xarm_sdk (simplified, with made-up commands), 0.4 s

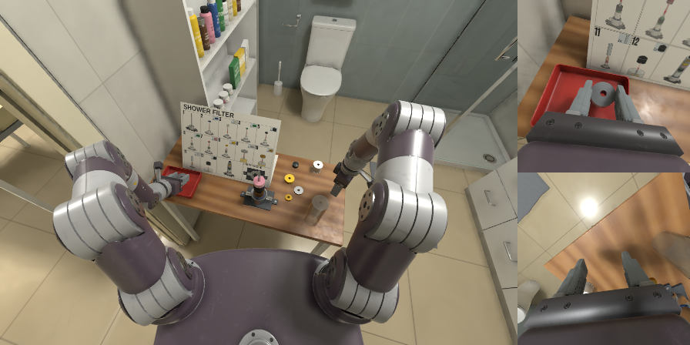R 432 -320 91, 0 0 -100, -77 64 0, 64. L 497 329 64, 77 -17 -62, -22 -98 0, 42. Base. Head 0 56. Camera 14 0 816, 56 0 -83, 0 -100 0
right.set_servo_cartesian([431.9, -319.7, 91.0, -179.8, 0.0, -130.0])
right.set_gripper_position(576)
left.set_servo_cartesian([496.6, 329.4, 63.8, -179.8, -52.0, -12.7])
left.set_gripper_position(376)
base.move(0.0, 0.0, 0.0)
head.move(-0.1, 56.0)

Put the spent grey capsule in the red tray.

right.set_servo_cartesian([432.0, -319.5, 90.9, -179.9, 0.1, -130.0])
left.set_servo_cartesian([490.6, 324.6, 58.6, -179.9, -52.0, -12.5])
left.set_gripper_position(283)
head.move(0.0, 55.9)
